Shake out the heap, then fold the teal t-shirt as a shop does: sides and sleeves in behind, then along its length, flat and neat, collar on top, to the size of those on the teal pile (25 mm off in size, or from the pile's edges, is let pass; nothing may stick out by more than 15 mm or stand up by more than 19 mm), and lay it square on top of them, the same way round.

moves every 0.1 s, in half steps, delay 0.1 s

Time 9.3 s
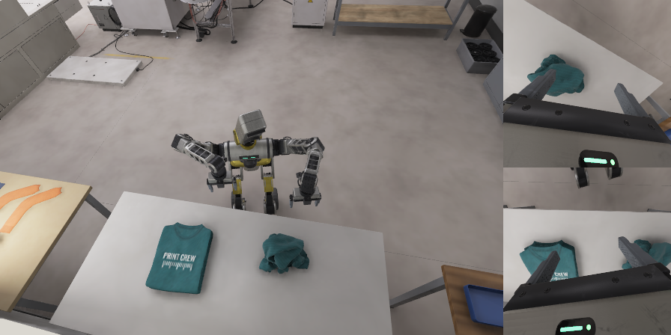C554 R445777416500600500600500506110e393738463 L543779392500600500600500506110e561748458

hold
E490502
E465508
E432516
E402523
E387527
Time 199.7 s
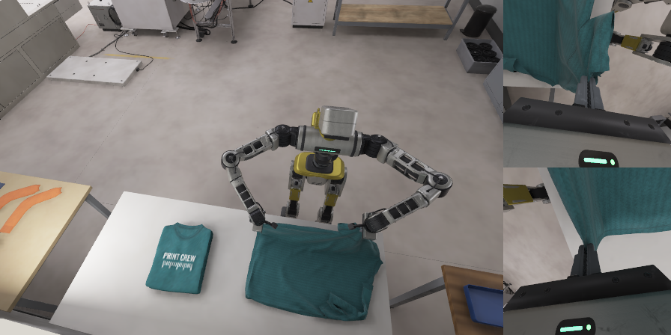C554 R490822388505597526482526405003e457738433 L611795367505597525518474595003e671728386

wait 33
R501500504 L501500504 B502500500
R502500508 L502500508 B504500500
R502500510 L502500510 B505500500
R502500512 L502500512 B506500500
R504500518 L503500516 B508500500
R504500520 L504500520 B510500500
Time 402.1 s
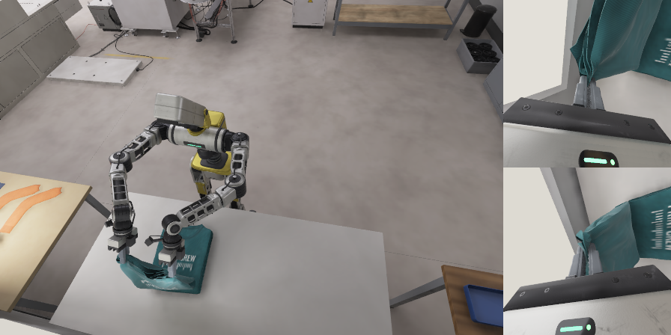C554 R354756320485579440519562576007e336720420 L406753306487579440516562577004e468721387

R498502471494502502500 L496504470494502502500
R498500484496502501500 L497502482
hold
R500498500
hold
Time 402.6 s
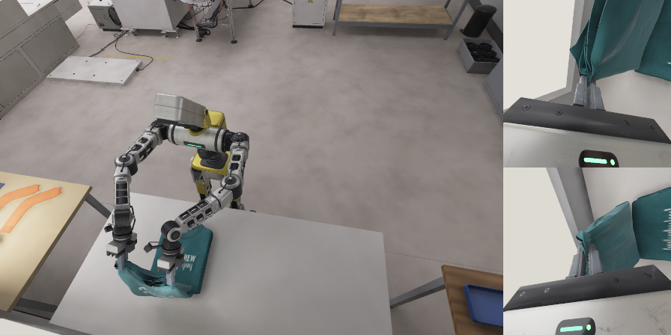C554 R354756315483577438520564574007e342722418 L406754301486577437517564575004e463723386

hold
hold
hold
hold
hold
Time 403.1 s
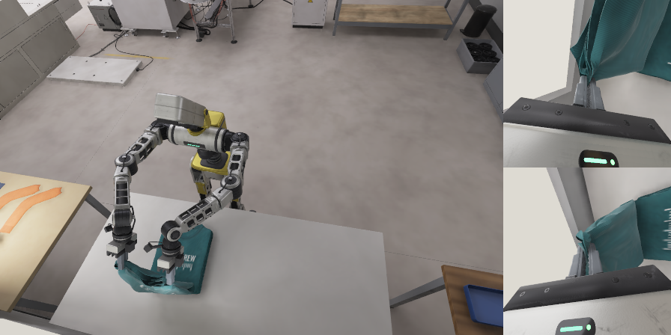C554 R354756315483577438520564574007e342722418 L406754301486577437517564575004e463723386

hold
hold
hold
hold
hold
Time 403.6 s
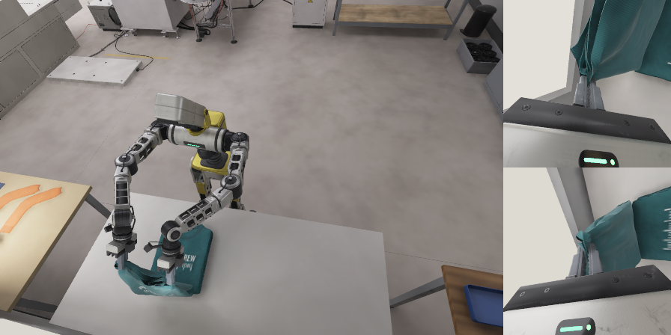C554 R354756315483577438520564574007e342722418 L406754301486577437517564575004e463723386

hold
hold
hold
hold
hold
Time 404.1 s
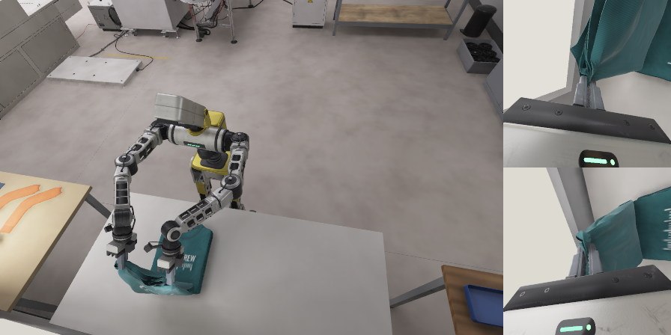C554 R354756315483577438520564574007e342722418 L406754301486577437517564575004e463723386

hold
R502500493498500501500 L502500491498500501500
R505502488496500501500 L503502482496502501500
R504506486494500502500 L503506481494502502500
R503506487494502502500 L503506481494500500500
R503504489494502502500 L501506483494500500500
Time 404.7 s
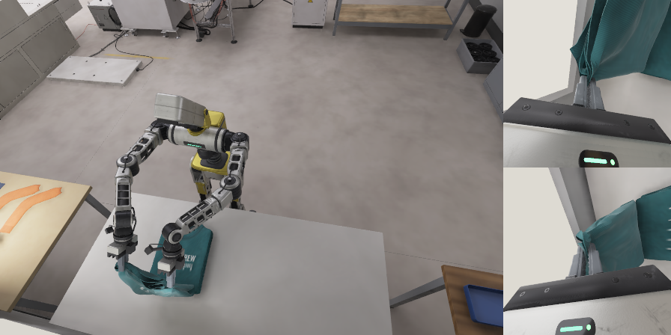C554 R355757313483575436519566573007e344723417 L406755298485575436517566573004e462724386

R506504490 L503506487494502502500
R502506493496500499500 L503506489494502502500
R503508495494500500500 L502506493496502501500
R499510498 L499508496
R498510499 L499510498498500501500
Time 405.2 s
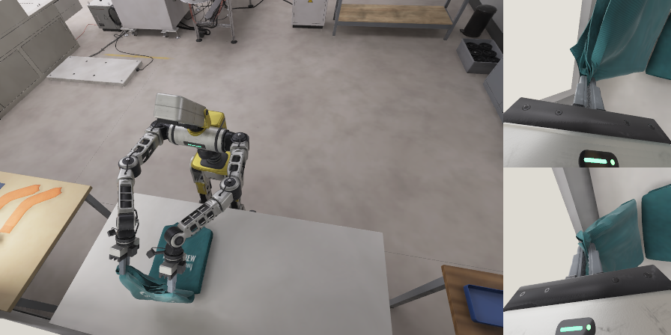C554 R356758311482572433519569569007e345724417 L407757294484572433517569570004e462726386

R499510498 L500512500
R500510500 L500512500
R500512500 L499512498
R500514500 L499512498
R500514500 L500514500
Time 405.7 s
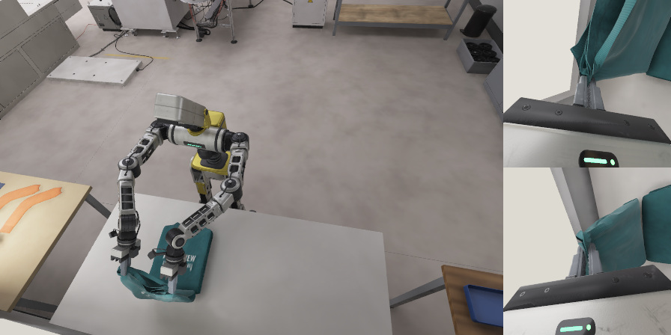C554 R355762311482572433519570569007e344726417 L407760294483572432517570570004e463728386

R500512500 L501514502
R500508500 L502510499
hold
L500500500
hold
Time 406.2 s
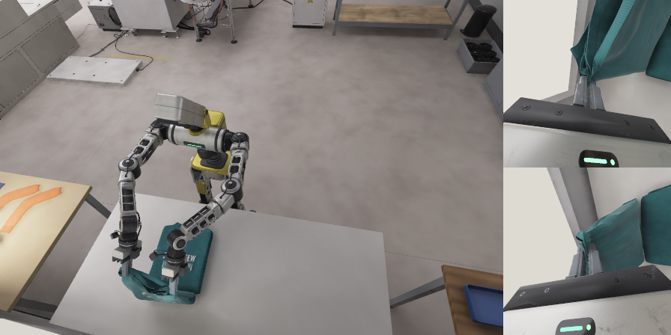C554 R355764310482572433519570569007e344727416 L407763294484572432517570570004e463729385

hold
hold
hold
hold
hold
hold
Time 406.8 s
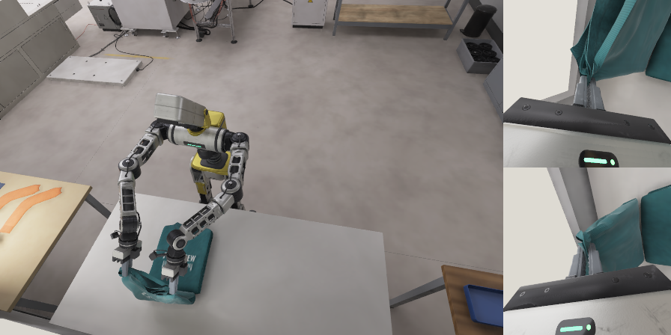C554 R355764310482572433519570569007e344727416 L407763294483572432517570570004e463729385

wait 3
R501506502 L499506504
R499512504 L500512508500498500500
R500512506501498502500 L502512514
R498508509 L501506518500498500500
R500504515500498500500 L503502526500496500500
R500500523498496501500 L504500536500494500500
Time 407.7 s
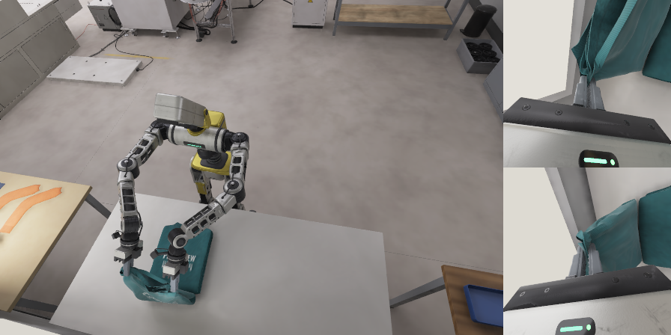C554 R355767312482572433518569570007e342727417 L407765297484572432516570570004e466729385

R500500531498494501500 L505498546498494501500
R502500537498494501500e454480521 L507498554498494501500
R503498539498494501500 L508498558498494501500e535478505
R503500541500494500500 L508500558500494500500e531482506
R503504539500494500500 L507500554500494500500
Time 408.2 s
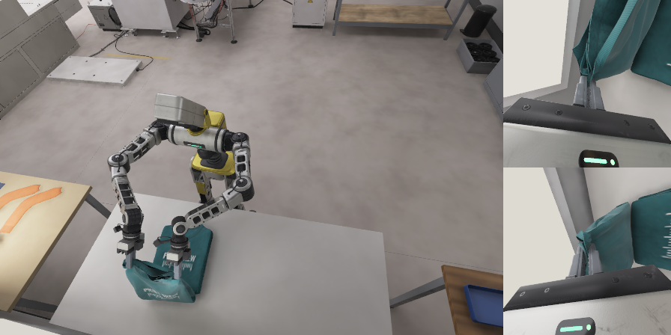C554 R356767320485571431514571569007e330723422 L408765309488571430512571570004e476726386

R502508537500494500500 L506504552500494500500
R503510534500494500500 L506508552500494500500
R504512536500496500500 L506512552
R504514536500496500500 L505514548500496500500
R504516536500496500500 L507516546500494500500
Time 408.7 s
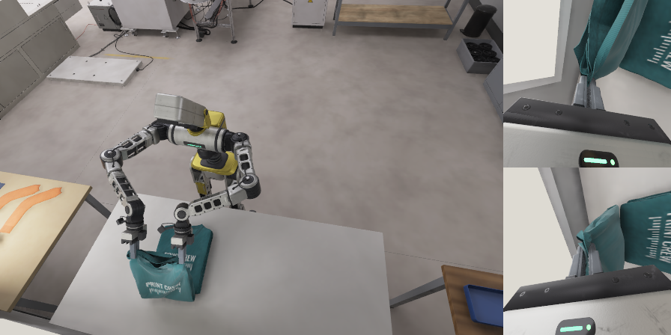C554 R357769330488570430511571570007e321722427 L410767324491571430509571570004e483724387

R503518534 L504518545
R503520534502498499500 L504520543
R503520534 L505520540
R504522536e485498513 L505522540
R503522534e485500513 L505524538
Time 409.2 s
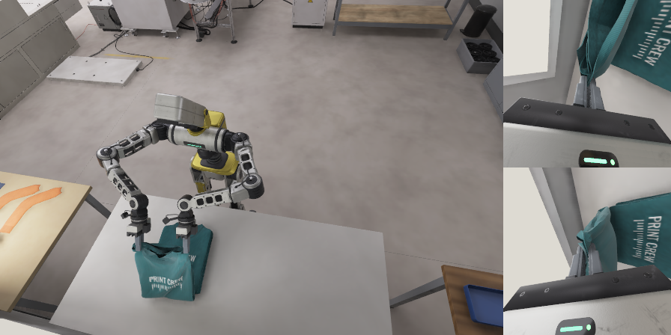C554 R358774340490571430509571570007e315723431 L411771336493571430507571570004e486725388

R505522534e482516511 L506526536
R503528534e477532513 L503528534
R503528534e477540513 L503528534
R503528534e480540512 L505530532500498500500
R505528532e484536511 L504530528
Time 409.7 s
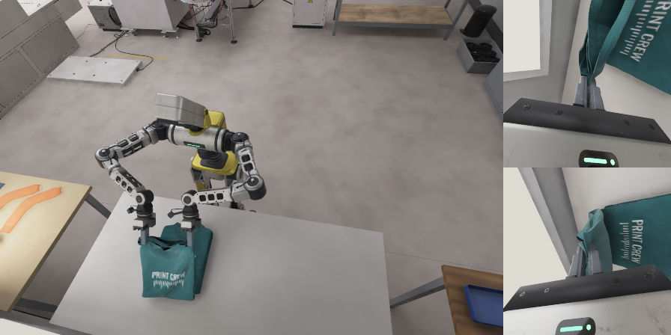C554 R358781349490571430509571570007e310728434 L412779346493571430507571570004e487728388

R503518518e490524507 L500518516
R502506506
L500500500
R500500500500498500500
hold
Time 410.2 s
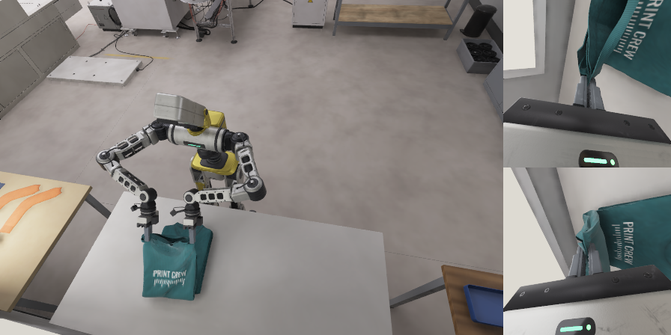C554 R359785354490571430509571570007e308734436 L413783349493571430506571571004e487730388

hold
hold
hold
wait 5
R502516516502500499500e497516503 L502516516502500499500
R505532532506500498500e490536507 L505532532506500498500
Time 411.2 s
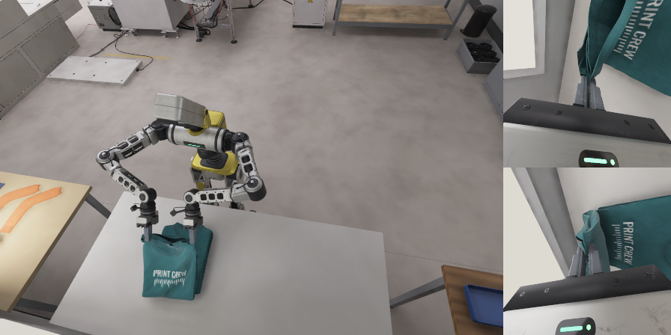C554 R359785354491571430509571570007e308734436 L413783350493571430506571571004e487730388

R504540536506500498500e491546511 L504540536508500498500
R503538532506500500500e493546510 L503542534506500498500
R505540532508500500500e491546513 L505544532506500500500
R505542532508500498500e495542512 L505542532508500500500
R504542530506500498500e495534512 L504542530508498498500
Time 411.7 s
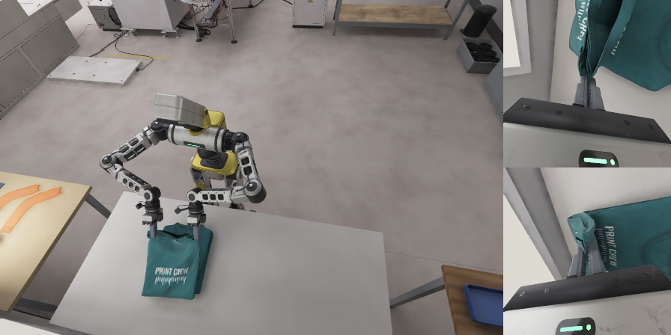C554 R360796363492576435509565575007e305745439 L414794359494575435507566575004e487734387

R502542529506500498500 L504544530506500498500
R503546526508500500500 L504546528508500500500
R503548526512500499500 L504550528512500499500
R505550526514500498500 L503552526512500499500e498518499
R503550524512500499500 L503550524513500501500
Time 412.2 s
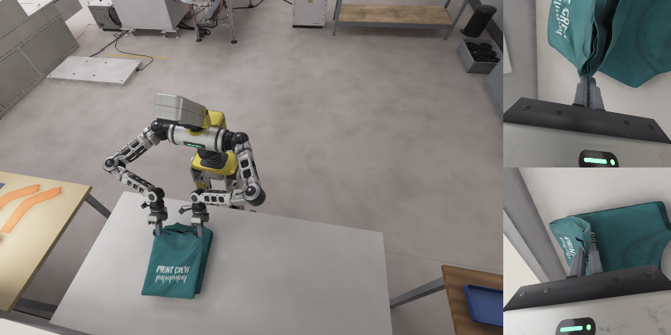C554 R361808370493581441510559580007e305752441 L415807367495581441508559580004e486740387

R504546522512500499500 L502548522513500501500
R504544520512500499500 L504546520512500499500
R503538518510500497500e504508499 L503540518510500499500
R500534516508500498500 L502534516510500499500
R499528513508500500500 L502532514508500500500
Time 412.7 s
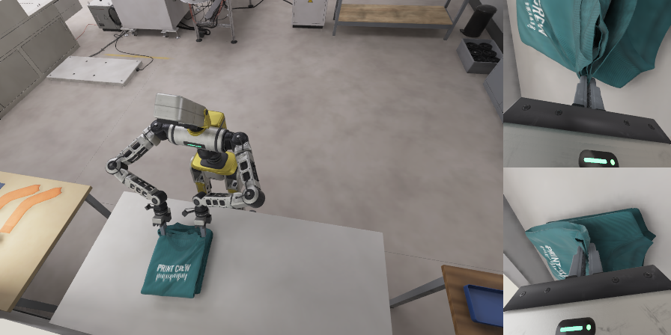C554 R362820376494586450511551586007e306756441 L416819372496586450508550586004e485746387

R501526512508500500500 L501528510506500498500
R502514508 L502516506504500499500
hold
hold
R500500500
hold
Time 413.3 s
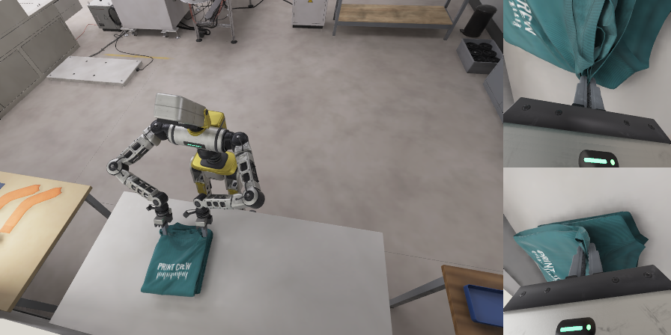C554 R362824378494588453511547587007e306758441 L416824374496588453508547588004e484749387

hold
L500500500
hold
R500502506502500499500 L501502502502500499500
R502504514504502499500 L501504504504502499500
R503504518 L501506504
R502504516502502499500 L501506504504502501500
R500504516504502499500e498514509 L502506506504502501500
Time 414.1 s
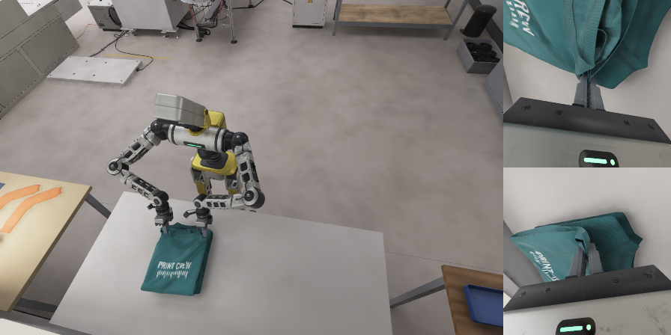C554 R362825380494589455512546588007e306759442 L416825374496589455509546588004e484749387

R500504516504502499500e501520510 L502504506504502499500
R500506516504502499500 L500506506
R501506512 L500506506502502499500
R501506512502500501500 L502506508
R501506512504500501500 L502504508504500501500
